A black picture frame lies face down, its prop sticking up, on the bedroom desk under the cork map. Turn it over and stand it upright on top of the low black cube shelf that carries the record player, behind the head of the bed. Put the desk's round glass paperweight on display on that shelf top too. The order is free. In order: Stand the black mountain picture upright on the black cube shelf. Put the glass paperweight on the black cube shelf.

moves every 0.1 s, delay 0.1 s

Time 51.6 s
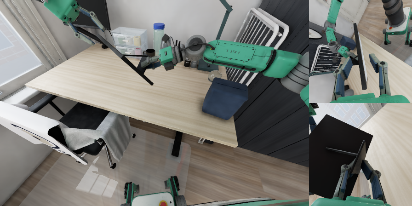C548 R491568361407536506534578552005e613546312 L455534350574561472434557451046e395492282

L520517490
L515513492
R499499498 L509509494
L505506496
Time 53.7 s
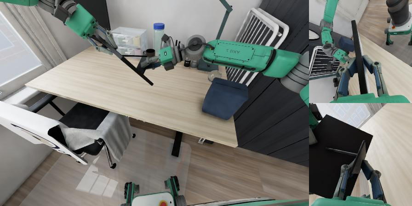C548 R491568361407537506535578552005e612546313 L466543345574561472434558452013e396491282

hold
hold
R502499497500500500518
R506495496 L499499499
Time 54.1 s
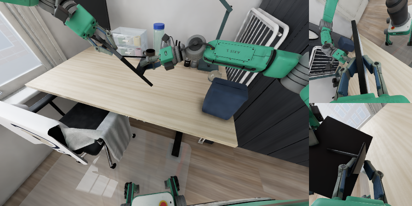C548 R491568361407536506534578552020e613547312 L466543345574561472434557451013e397491282

R512490494500500500540
R520483492500500500540
R527480492499501499540 L497499498499498499500
R532481494499504497531 L494499498497495499500
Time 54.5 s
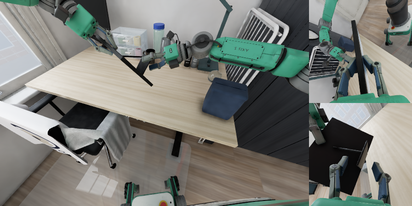C548 R497563359407536507534578552076e618544310 L466543345574561472434557451013e397491282

R534487499499509495500 L488500498495490499500
R534495504498513492500 L483500497492486499500
R533503510496517489500 L478499497490482499500
R533509514496521487500 L475500498488479499500
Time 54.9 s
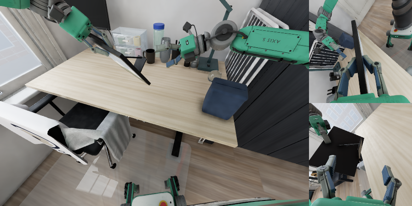C548 R510558358410541515543577547107e629534302 L462544345577559476440554440013e392490279

R533512516496523486500 L474501498487478499500
R534512516495524485500 L474501497487477499500
R534512517495524485500 L474501497487477500500
R534512517496524486500e493476496 L474501497487478500500
